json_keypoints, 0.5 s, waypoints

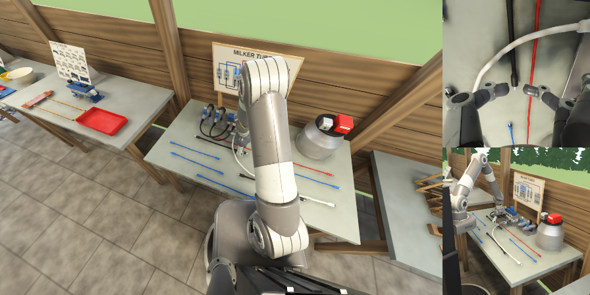R 554 29 48, 3 -13 -99, 90 -43 8, 24, tips 0 -25 158, 30 124 157, 0 23 160, -30 125 157. Base. Head 2 56. Camera 11 159 863, 56 2 -83, 3 -100 0
{"arm": {"points": [550.5, 44.6, 166.8, 534.0, 38.6, 46.0, 574.0, 19.5, 49.7], "thumb": [0.0, -25.0, 157.5], "index": [30.3, 124.4, 156.7], "middle": [0.0, 22.8, 160.1], "ring": [-30.3, 124.6, 157.0]}, "base": [0.0, 0.0, 0.000], "head": [0.035, 0.978]}

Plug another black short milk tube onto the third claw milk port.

{"arm": {"points": [554.1, 40.0, 143.8, 532.7, 34.3, 23.8, 574.0, 18.3, 25.3], "thumb": [0.0, -24.8, 157.6], "middle": [0.0, 22.7, 160.0], "ring": [-30.3, 124.8, 157.4]}, "base": [0.1, 0.0, 0.000], "head": [0.035, 0.976]}
